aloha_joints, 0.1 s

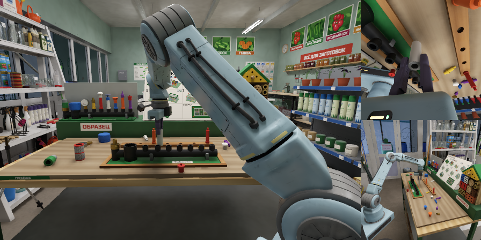R joints -12 42 -48 83 8 83 86, 602 -157 112, 0 0 -100, 50 -87 0, 20. Torso joints 449. Base. Camera 42 324 288, 67 -72 -18, -73 -69 0
[-0.206, 0.729, -0.841, 1.443, 0.140, 1.448, 1.501, 0.28, 0.449, 0.000, 0.000, 0.000]

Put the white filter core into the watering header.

[-0.276, 0.698, -0.827, 1.412, 0.083, 1.498, 1.495, 0.13, 0.449, 0.000, 0.000, 0.000]
